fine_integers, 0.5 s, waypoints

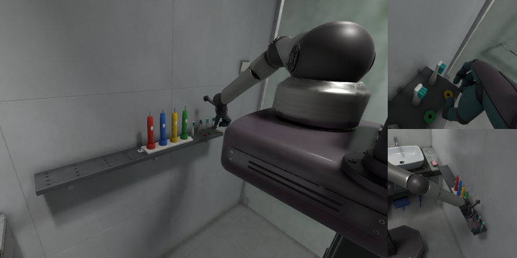R 606 -428 26, 26 3 -97, 12 -99 0, 17, tips 17 24 106, 17 70 108, 6 43 74, -10 40 66, -21 39 59. Base. Camera -24 394 415, 66 -66 -37, -69 -72 6
60600,-42811,2599,-30950,-1810,-4046,1709,1672,2443,10618,1684,6973,10810,625,4331,7373,-977,3966,6568,-2104,3881,5946,0,0,0

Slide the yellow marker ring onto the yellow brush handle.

60645,-42745,-469,-30949,-1809,-4050,1722,1644,2479,10657,1708,7034,10781,626,4363,7325,-983,3983,6531,-2158,3865,5950,5,13,0
